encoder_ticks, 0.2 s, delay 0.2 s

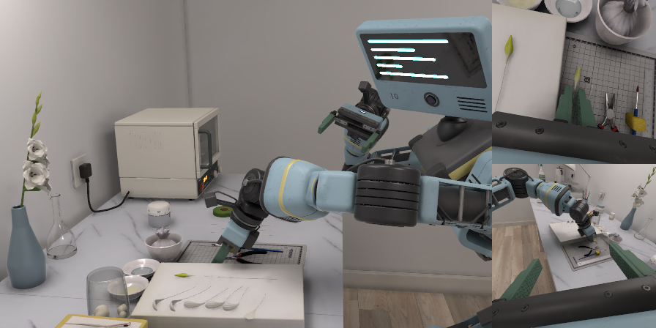R joints 102 33 -23 140 -103 76 8, 418 -52 241, 42 86 -29, 89 -32 34, 110. L joints -30 140 63 93 80 -57 -123, 688 238 20, 53 -3 -85, -2 -100 2, 8. Torso joints 226. Camera 428 1247 513, 18 -95 -25, -98 -17 -3
3208,2424,1781,3645,877,2911,2134,110,1709,3640,2767,3108,2964,1403,646,8,226

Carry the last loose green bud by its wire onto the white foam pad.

3208,2424,1781,3645,877,2911,2134,110,1712,3640,2768,3108,2966,1401,644,5,226
